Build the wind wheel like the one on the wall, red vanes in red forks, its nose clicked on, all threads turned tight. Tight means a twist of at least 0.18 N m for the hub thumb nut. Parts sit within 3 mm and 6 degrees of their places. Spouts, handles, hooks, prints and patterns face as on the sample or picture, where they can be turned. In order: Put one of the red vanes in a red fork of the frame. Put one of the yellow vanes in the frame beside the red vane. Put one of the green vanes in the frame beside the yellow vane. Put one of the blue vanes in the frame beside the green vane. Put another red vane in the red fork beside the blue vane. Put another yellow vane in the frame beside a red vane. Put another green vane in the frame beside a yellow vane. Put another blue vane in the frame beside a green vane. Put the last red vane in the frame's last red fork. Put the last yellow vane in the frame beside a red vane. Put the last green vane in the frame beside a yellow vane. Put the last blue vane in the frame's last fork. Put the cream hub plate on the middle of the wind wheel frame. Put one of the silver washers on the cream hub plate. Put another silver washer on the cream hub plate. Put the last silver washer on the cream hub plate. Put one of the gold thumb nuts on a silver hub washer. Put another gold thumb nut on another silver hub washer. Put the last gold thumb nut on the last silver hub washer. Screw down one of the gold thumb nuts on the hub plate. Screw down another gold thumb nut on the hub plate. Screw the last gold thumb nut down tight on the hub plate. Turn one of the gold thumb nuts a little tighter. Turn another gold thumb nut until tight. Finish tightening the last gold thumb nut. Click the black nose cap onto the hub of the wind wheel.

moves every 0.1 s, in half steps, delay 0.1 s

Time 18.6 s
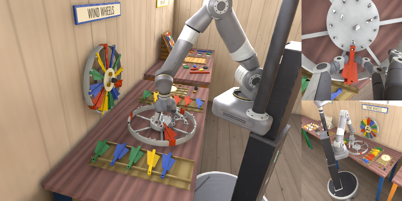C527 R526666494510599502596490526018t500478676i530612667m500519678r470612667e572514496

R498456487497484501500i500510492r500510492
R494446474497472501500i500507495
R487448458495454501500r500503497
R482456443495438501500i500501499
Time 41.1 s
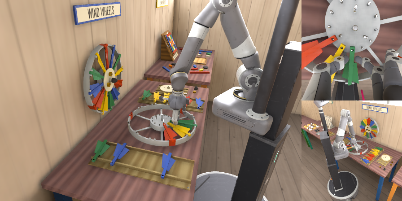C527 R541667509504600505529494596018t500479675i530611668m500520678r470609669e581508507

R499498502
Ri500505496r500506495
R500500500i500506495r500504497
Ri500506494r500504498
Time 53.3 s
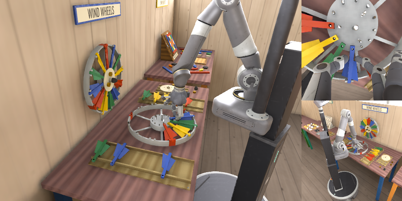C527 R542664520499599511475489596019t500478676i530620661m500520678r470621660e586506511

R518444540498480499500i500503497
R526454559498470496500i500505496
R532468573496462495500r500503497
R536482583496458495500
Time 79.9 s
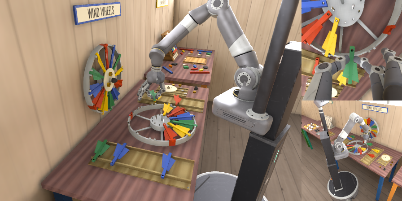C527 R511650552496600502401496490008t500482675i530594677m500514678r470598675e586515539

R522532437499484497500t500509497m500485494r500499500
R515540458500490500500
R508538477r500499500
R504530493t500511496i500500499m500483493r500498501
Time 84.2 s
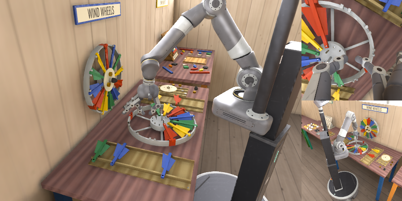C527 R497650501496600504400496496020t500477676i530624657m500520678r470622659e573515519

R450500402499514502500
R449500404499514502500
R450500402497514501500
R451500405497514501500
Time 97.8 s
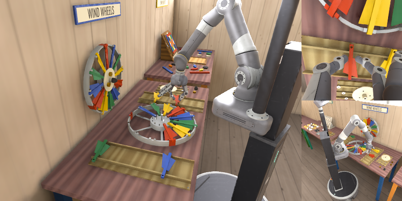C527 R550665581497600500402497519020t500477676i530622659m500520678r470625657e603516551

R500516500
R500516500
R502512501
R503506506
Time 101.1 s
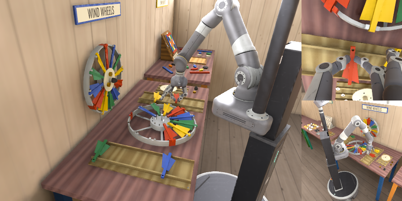C527 R550667582496600500402496518007t500485675i530605672m500515677r470601673e602517553

R463434456501468498500
R454442444500460500500i500495502
R448458438500456500500
R441476429500452500500i500496502r500499500
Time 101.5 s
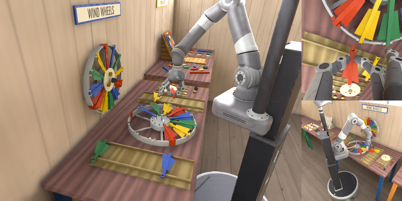C527 R543653573497600501400497495007t500485675i530601674m500515677r470597676e605511544

R435490424500448500500i500496502
R434498423500446500500e471512506
R435502421500444500500r500499500
R436502422499444502500
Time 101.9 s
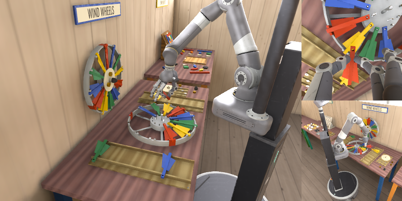C527 R528650556497600500410497457007t500485675i530596676m500515677r470596676e599511542

R435500421499446502500
R436500422502446501500
R435500421501446503500
R439508426499448502500
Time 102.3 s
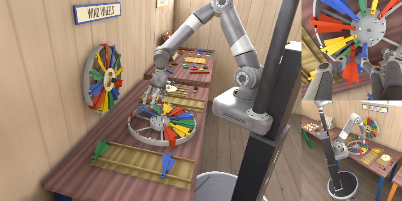C527 R514650539497600499436497423007t500485675i530595676m500515677r470595676e590515542

R444520433499452502500
R455532446501464503500
R472540465501476503500
R487538483499488502500
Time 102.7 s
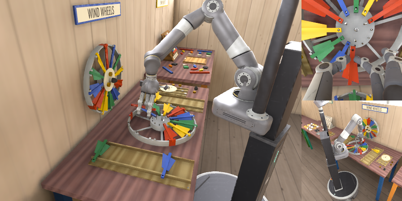C527 R501655524497600498467497406007t500485675i530595676m500515677r470595676e578523542

R496528495499496502500
R500516500
R501506498
hold
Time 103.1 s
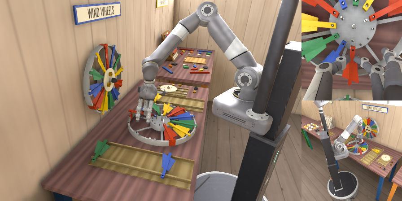C527 R499661522497600498473497404007t500485675i530595676m500515677r470595676e573527543

hold
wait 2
R501504503
R502508504
R502512504
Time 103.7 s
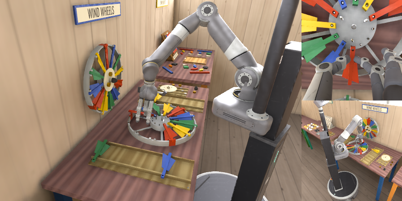C527 R500662522496600498473497404007t500485675i530595676m500515677r470595676e573527543

R501516503
R502516501
R500514500
R500512500
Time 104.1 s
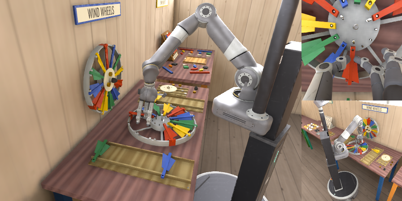C527 R500665522496600497473497404007t500485675i530595676m500515677r470595676e572528544

R500508500
R502504501
hold
hold
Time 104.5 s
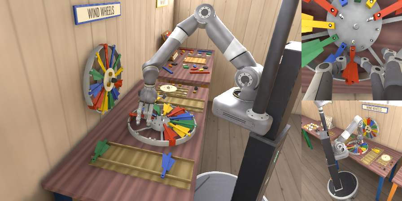C527 R500667522496600498473497404007t500485675i530595676m500515677r470595676e571529544

Rt500515493m500474487
Rt500505498m500491497
R503500499t500499500m500501500
Rt500498500m500502500
Rt500497500m500503500
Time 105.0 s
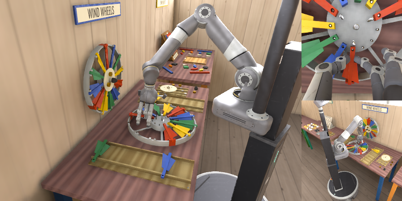C527 R500667522496600497473497404010t500483675i530595676m500516678r470595676e571529544

R500500500
Rt500498500m500502500
Rm500501500
R500496500t500498500i500514492r500514493
R500486500t500498500i500517491m500501500r500520489
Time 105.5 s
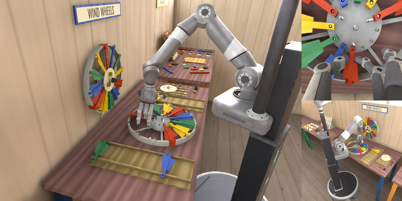C527 R500667522496600498473497404016t500480675i530595676m500519678r470595676e571529544

R501472503500502500500t500498500i500520488r500520488
R503454515500510500500i500516489r500515489
R505444531500518500500i500512491r500511491
R510444552498532499500i500508493
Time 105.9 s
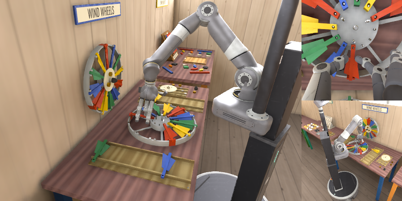C527 R501659524496600498468497405019t500478675i530619662m500520678r470618662e577524543

R514454572499546497500
R516472590499556497500i500503497r500502498e533488514
R518488598498560499500i500504496
R520498601498562499500
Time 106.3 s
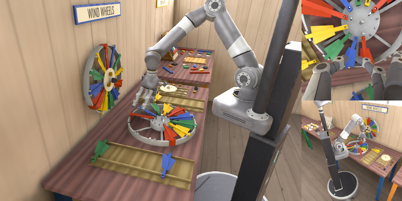C527 R503650539496600498440496420019t500478675i530621660m500520678r470624658e583520544

R518498600501564498500i500505496
R518500600501564498500i500503497
R518500600500564500500i500503497
R520504601500562500500i500501499
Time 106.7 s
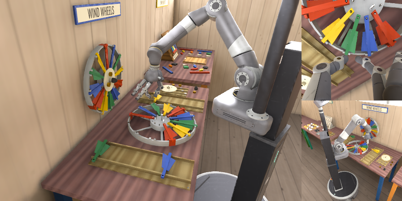C527 R508650561497600499409497458019t500478675i530624658m500520678r470624657e587520548

R518512598500560500500
R515528587500554500500
R513542574500546500500
R511550553500532500500
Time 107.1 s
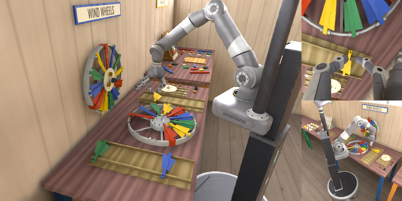C527 R512653583497600500400497504019t500478675i530625657m500520678r470624657e587524553

R505548531502518501500
R502538513502508501500
R501524503
R501512498
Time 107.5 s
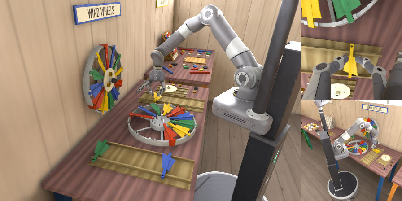C527 R514664591497600500402497521019t500478675i530625657m500520678r470624657e584531558

hold
hold
hold
hold
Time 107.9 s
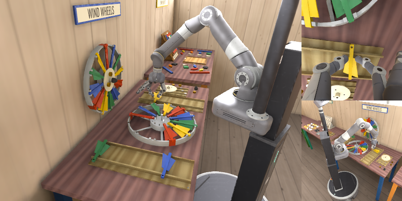C527 R514665591497600501402496521019t500478675i530625657m500520678r470624657e584531558

R499504502
R499510502
R500514500
R500516500
R500516500
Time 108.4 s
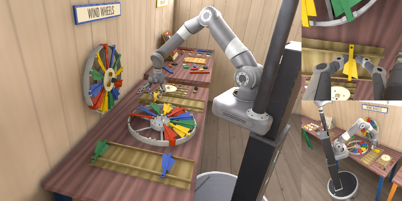C527 R513667591497600501402496521019t500478675i530625657m500520678r470624657e583532559

R502512501
R502506508
R504502516
R503500518
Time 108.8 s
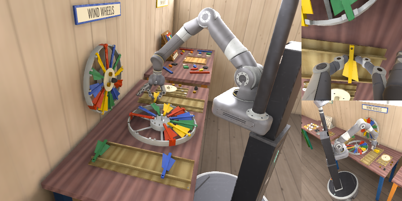C527 R514669592497600501402496521019t500478675i530625657m500520678r470624657e582534560

R503500515
R501500505
R499500497
R498504496
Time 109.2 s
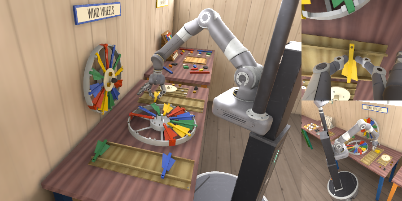C527 R514670595497600501402496521019t500478675i530625657m500520678r470624657e583535561

R499508497
R500508500
R500506500
hold
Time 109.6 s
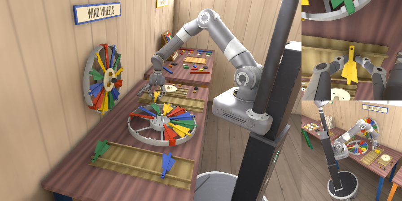C527 R514671594497600501402497521019t500478675i530625657m500520678r470624657e582535561

hold
hold
Rt500504500m500496500
hold
R500500500m500496500
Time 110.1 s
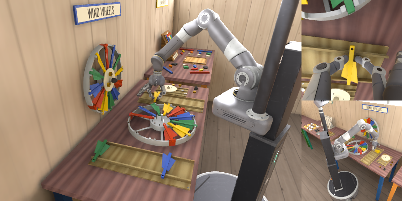C527 R514671594497600501402496521016t500479675i530625657m500519678r470624657e582536561

Rt500504500m500496500
Rt500501500m500495500
Rt500506498i500497502m500489496r500498502
Rt500514494i500493506m500477489r500495505
Rt500522490i500493506m500468482r500493506
Rt500521490i500492506m500470483r500492506
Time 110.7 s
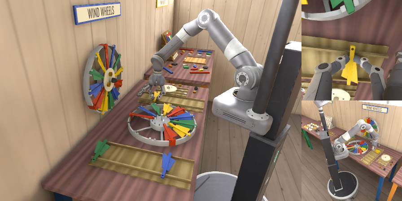C527 R514671594497600501402496521009t500482675i530622659m500514678r470623658e582536561

Rt500522490i500492506m500469483r500492506
Rt500521490i500492506r500492506
R500498500i500492505r500492505
R500490500i500492505r500492505
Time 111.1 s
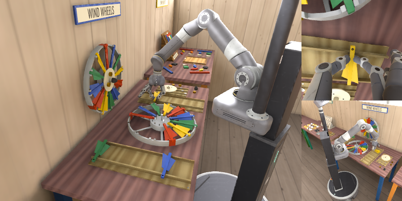C527 R514671594497600501402496521007t500483675i530612667m500514677r470613666e582536561

R500478500i500492505r500492505
R499464490500494500500i500492505r500492505e516480493
R496446475500484500500i500493504r500492504e520470486
R493436457500472500500
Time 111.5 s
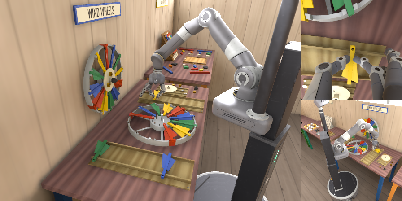C527 R514667593496600501402496519007t500483675i530603673m500514677r470603673e584533560

R490432437501458498500
R488442424501446498500i500498501r500496501
R486460411499438497500
R484480403498432499500
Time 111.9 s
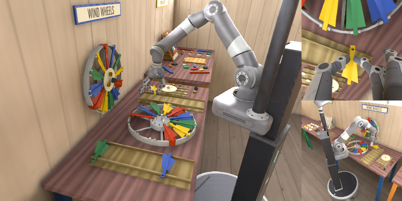C527 R511653580496600501401496488007t500483675i530598675m500514677r470597675e588524553

R481494397500428500500
R482498395500428500500
R483500393500428500500
R482500395500426500500
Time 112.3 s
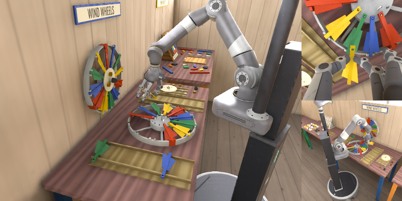C527 R507650558497600499422497438007t500483675i530597676m500514677r470594676e587521548

R482500395500426500500
R483500393499428502500e480510495
R482500395499428502500
R483506401499430502500
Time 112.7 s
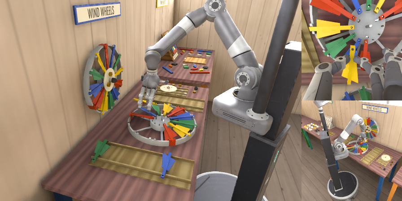C527 R503650534497600498468497405007t500483675i530597676m500514677r470594676e583521546

R485518406499434502500
R488530424499448502500
R491540451499466502500
R496540475497482501500
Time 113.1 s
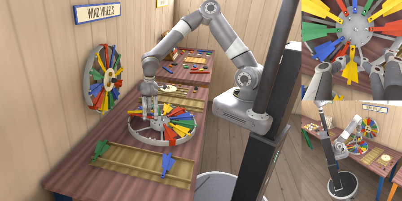C527 R500654513498600497517497402007t500483675i530597676m500514677r470594676e575525544

R499532490
R501518498499500502500
R500506500
hold
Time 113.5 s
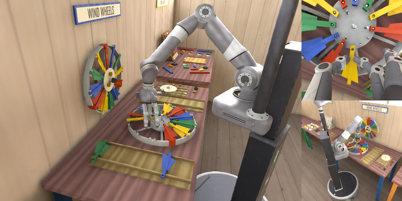C527 R499661510498600496525496403007t500483675i530597676m500514677r470594676e570529544

hold
hold
hold
R502502501
R501506503
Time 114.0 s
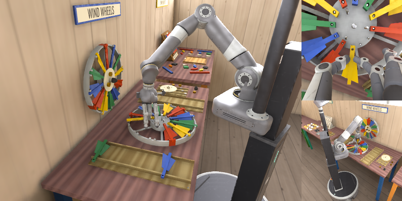C527 R499661510498600496525496403007t500483675i530597676m500514677r470594676e571529544

R499510502
R499512502500498500500
R501514503
R501514503
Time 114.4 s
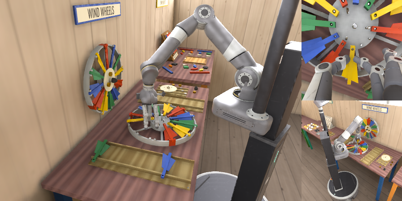C527 R499663510498600496526496403007t500483675i530597676m500514677r470594676e570531545

R500512500
R500510500
R500508500
R500506500
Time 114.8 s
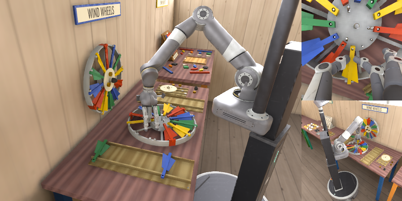C527 R499666511498600496526496403007t500483675i530597676m500514677r470594676e568532545

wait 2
Rt500511496m500483493
R503502499t500499500m500499500
Rt500498500m500501500
R503500499t500497500m500502500
